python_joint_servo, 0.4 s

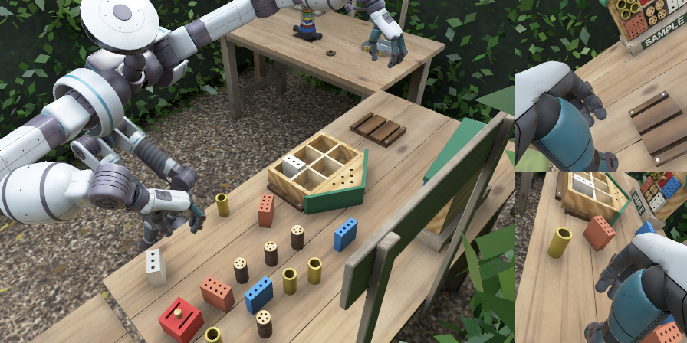R joints -7 98 54 109 113 -62 -25, 662 -422 123, 0 1 -100, 68 74 1, 47, tips 21 24 153, 30 91 155, 6 91 154. L joints 154 51 -106 62 107 -65 -9, 941 471 244, 0 0 -100, -95 30 0, 51, tips 21 -23 153, 30 -94 155, 6 -93 154. Torso joints 247. Camera 1230 -882 940, -40 62 -68, 87 49 -7
right.servo_j([-0.121, 1.710, 0.945, 1.904, 1.975, -1.084, -0.428])
right.gripper.move(0.047)
right.move_thumb(0.021, 0.024, 0.153)
right.move_index(0.030, 0.091, 0.155)
right.move_middle(0.006, 0.091, 0.154)
left.servo_j([2.685, 0.892, -1.852, 1.076, 1.874, -1.129, -0.153])
left.gripper.move(0.051)
left.move_thumb(0.021, -0.023, 0.153)
left.move_index(0.030, -0.094, 0.155)
left.move_middle(0.006, -0.093, 0.154)
torso.move(0.247)

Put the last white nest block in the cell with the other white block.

right.servo_j([-0.060, 1.571, 0.937, 1.857, 1.923, -1.200, -0.483])
left.move_thumb(0.021, -0.022, 0.153)
left.move_middle(0.006, -0.094, 0.154)
